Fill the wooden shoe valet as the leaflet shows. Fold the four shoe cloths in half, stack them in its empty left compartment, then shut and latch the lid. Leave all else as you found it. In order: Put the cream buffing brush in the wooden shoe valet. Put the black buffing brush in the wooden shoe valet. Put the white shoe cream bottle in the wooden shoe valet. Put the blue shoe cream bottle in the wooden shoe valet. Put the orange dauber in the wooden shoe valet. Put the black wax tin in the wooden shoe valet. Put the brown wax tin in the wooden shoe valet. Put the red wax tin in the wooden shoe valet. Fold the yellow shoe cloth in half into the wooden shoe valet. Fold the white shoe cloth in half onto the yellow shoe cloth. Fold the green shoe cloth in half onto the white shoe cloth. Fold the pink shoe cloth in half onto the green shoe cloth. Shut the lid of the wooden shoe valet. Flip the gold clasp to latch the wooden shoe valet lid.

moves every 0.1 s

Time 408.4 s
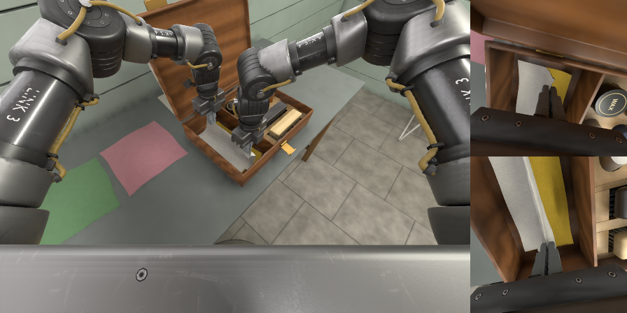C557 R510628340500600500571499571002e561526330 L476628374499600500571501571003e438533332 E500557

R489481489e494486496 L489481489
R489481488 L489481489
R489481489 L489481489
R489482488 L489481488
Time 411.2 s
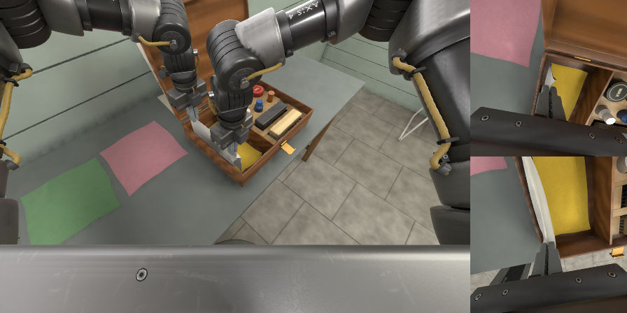C557 R497613328500600500571500571002e552516327 L464612362500600500571500571003e418519328 E500557

R498513498 L498507498
R499511498e497504501 L499507499
R500509499 L501507500
R500507499 L502507501
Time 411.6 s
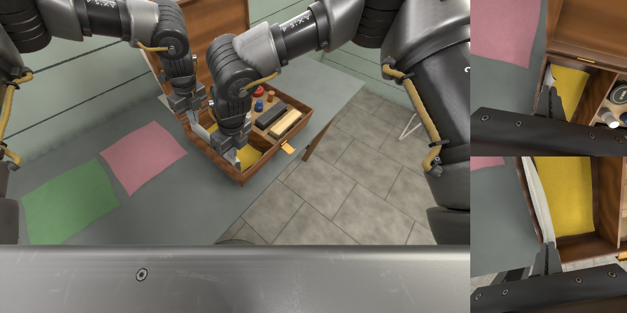C557 R497617328500600500571500571002e551519327 L464614361500600500571500571003e418521328 E500557

R500508500 L502507502
R502507502 L503507504
R504506504 L505506505
R506505506 L506506506
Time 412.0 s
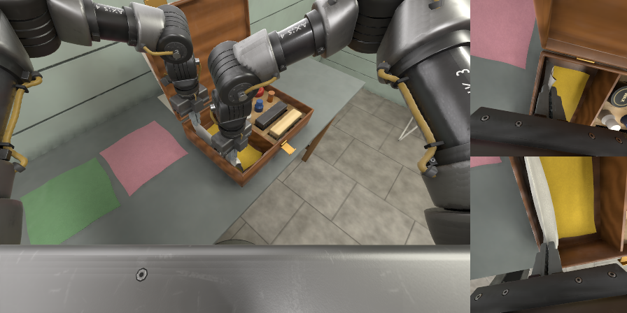C557 R498620328500600500571500571002e551521328 L465618363500600500571500571003e420523329 E500557

R506506506 L507506506
R506506506 L507506506
R506506505 L506506507
R505505505 L506506507
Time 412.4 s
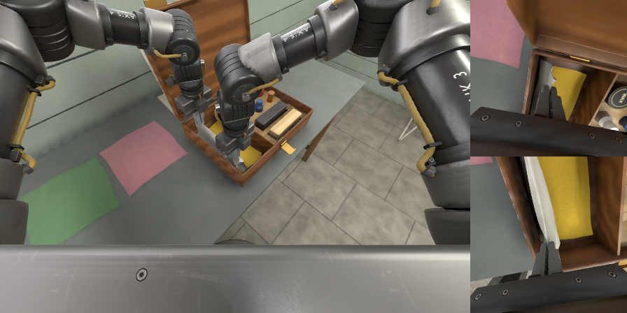C557 R500623331500600500571500571002e553523329 L468620365500600500571500571003e423525330 E500557

R505506505 L506506506
R506507506 L507507506
R506508506 L507508507
R506508506 L508509508
